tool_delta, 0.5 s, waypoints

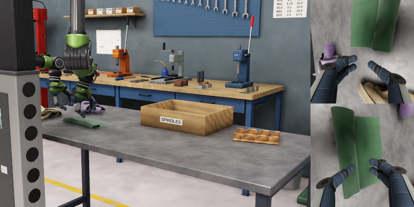R -348 395 1970, 12 92 37, 63 -36 69, 33, tips 0 -26 145, 12 24 147, -12 24 147. L -478 379 2094, 41 88 24, -60 46 -66, 25, tips 0 22 145, 12 -20 147, -12 -20 147. Base. Camera 458, 0 17 99, 100 0 0

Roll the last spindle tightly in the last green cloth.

R526481509523481503501t500499500i500500500m500500500 L463506487490482495501t500500500i500500500m500500500 B500500500
